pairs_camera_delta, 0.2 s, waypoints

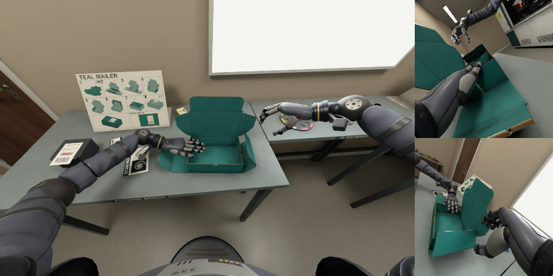R 236 -43 527, -44 53 72, -72 -69 7, 52, tips 15 13 124, 21 81 126, 4 80 125, -12 81 121, -27 83 109. L -93 98 662, 49 65 58, -87 33 37, 27, tips 51 -105 74, 27 -144 97, 4 -150 106, -18 -144 98, -40 -123 86. Base. Head 0 48. Camera 1412, 0 -67 -74

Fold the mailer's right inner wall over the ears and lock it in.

R: position x=+21 y=+22 z=+9 rotation rx=+4.3 ry=-7.9 rz=-15.4 grip=-1 thumb thumb_x=+0 thumb_y=+0 thumb_z=+0 middle middle_x=+0 middle_y=+0 middle_z=+0 ring ring_x=+0 ring_y=+0 ring_z=+0 little little_x=+0 little_y=+0 little_z=+0 | L: position x=-1 y=+6 z=+5 rotation rx=-1.4 ry=-0.7 rz=+0.3 grip=+1 thumb thumb_x=+0 thumb_y=+0 thumb_z=+1 index index_x=+0 index_y=+0 index_z=+0 middle middle_x=+0 middle_y=-3 middle_z=-4 ring ring_x=+0 ring_y=+0 ring_z=+0 little little_x=-1 little_y=+1 little_z=+2 | base forward=+0 left=+0 turn_left=+0.1 | head pan=+0.2 tilt=-0.6
